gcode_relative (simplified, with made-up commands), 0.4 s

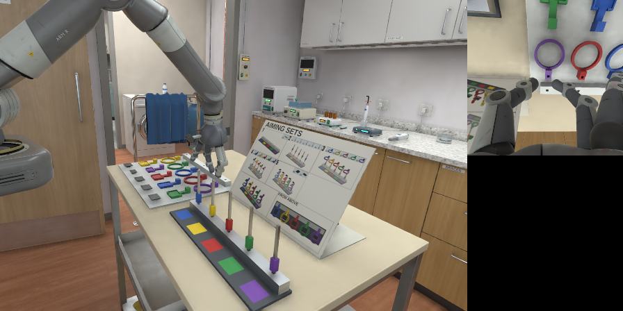R 644 -154 83, 10 0 -100, 27 96 3, 25, tips 0 -25 176, 30 122 159, 0 23 178, -30 125 157. Base. Camera -36 -833 431, 72 63 -29, 67 -74 5

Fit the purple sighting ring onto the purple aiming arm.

G91 G1 X12.4 Y6.9 Z-9.5 A-0.3 B-0.1 C0.0 S25.0
